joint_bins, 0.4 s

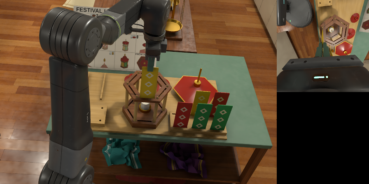R joints -7 20 78 0 82 69, 514 -8 339, 0 0 -100, 88 48 0, 3. Torso joints 442. Base. Camera -237 -355 1039, 63 32 -71, 51 -86 6

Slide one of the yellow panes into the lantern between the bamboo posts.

128 133 143 128 108 128 0 128 128 128 128
